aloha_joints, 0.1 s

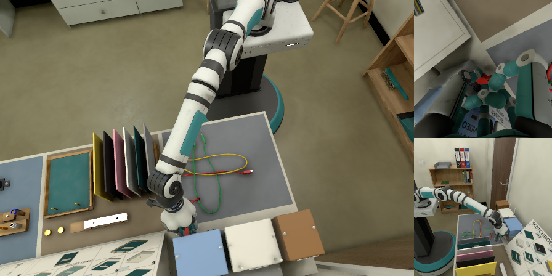R joints 35 69 38 21 55 -138, 777 -412 40, 43 5 -90, -7 100 3, 17, tips 0 -15 150, 26 -8 108, 10 14 149, -7 16 149, 20 6 93. Torso joints 554. Base. Camera 859 -324 927, -40 4 -91, 19 98 -4
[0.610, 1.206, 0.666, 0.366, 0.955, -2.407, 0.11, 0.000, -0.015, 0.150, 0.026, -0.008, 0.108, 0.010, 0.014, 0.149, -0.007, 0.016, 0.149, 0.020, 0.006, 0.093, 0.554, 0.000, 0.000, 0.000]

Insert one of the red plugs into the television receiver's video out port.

[0.609, 1.210, 0.660, 0.372, 0.953, -2.410, 0.01, 0.000, 0.002, 0.141, 0.026, -0.008, 0.109, 0.003, 0.001, 0.143, -0.006, 0.007, 0.146, 0.020, 0.006, 0.093, 0.554, 0.000, 0.000, 0.000]
